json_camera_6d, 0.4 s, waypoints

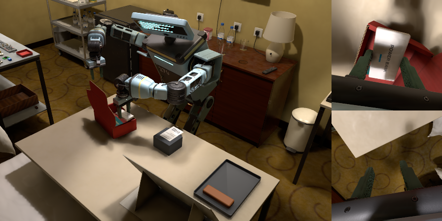R -445 -221 1974, -3 83 55, -80 31 -51, 50. L -238 19 1745, -2 83 56, -65 41 -63, 54. Base. Camera 1109, 3 -83 -56
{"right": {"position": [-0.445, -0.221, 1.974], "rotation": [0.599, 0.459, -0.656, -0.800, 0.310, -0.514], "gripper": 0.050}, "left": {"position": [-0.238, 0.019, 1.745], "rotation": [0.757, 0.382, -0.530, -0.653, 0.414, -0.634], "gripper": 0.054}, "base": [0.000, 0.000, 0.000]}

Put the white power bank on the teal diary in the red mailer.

{"right": {"position": [-0.445, -0.220, 1.975], "rotation": [0.599, 0.458, -0.656, -0.800, 0.311, -0.513], "gripper": 0.050}, "left": {"position": [-0.296, 0.031, 1.819], "rotation": [0.616, 0.457, -0.642, -0.787, 0.327, -0.522], "gripper": 0.045}, "base": [0.000, 0.000, 0.000]}
